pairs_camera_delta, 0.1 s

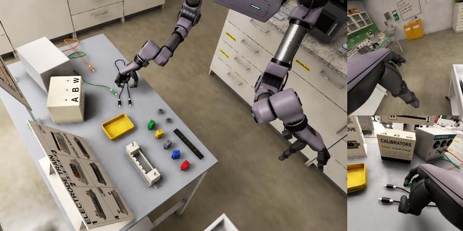R -229 -135 1242, -9 88 46, -100 -8 -4, 13, tips 15 27 108, 23 67 110, 5 44 74, -11 40 66, -27 37 59. L 408 148 810, -5 78 62, -96 -20 18, 96, tips 15 12 123, 26 -105 124, 5 -106 125, -16 -106 122, -40 -102 103. Base. Camera 1012, 13 -57 -81

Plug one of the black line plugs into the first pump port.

R: position x=+7 y=+15 z=+12 rotation rx=-0.1 ry=-0.6 rz=-0.9 grip=+1 thumb thumb_x=-1 thumb_y=-1 thumb_z=+0 middle middle_x=+0 middle_y=+0 middle_z=+0 ring ring_x=+0 ring_y=+0 ring_z=+0 little little_x=+0 little_y=+0 little_z=+0 | L: position x=-1 y=+0 z=+1 rotation rx=+0.1 ry=-0.1 rz=+0.1 | base forward=+0 left=+0 turn_left=+0.0
